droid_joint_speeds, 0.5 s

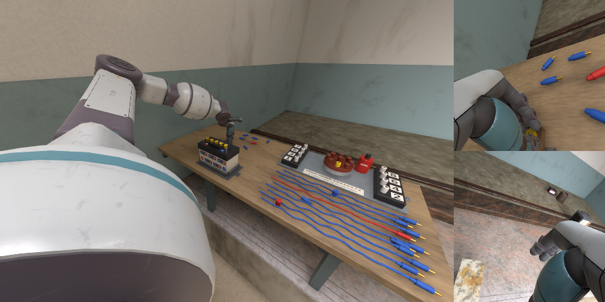R joints 115 39 -44 99 57 -106 42, 805 -215 359, 0 0 -100, 100 -1 0, 119, tips 21 -14 152, 30 130 154, 6 130 155. L joints 60 107 -54 88 70 -43 65, 512 918 38, 0 0 -100, -51 -86 0, 6, tips 21 -43 153, 34 -68 154, 9 -72 154. Torso joints 344. Base. Head 70 31. Camera 193 85 496, 29 80 -52, 94 -34 0

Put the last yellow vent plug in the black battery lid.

[0.00, 0.00, 0.00, 0.00, 0.00, 0.00, 0.00, 0.00, 0.000, 0.000, 0.000, 0.000, 0.000, 0.000, 0.000, 0.000, 0.000, 0.02, 0.11, 0.09, 0.11, 0.05, -0.17, 0.07, 1.00, 0.000, -0.002, -0.002, 0.000, 0.000, 0.000, 0.000, 0.000, 0.000, 0.000, 0.000, 0.000, 0.000, 0.00, 0.00]
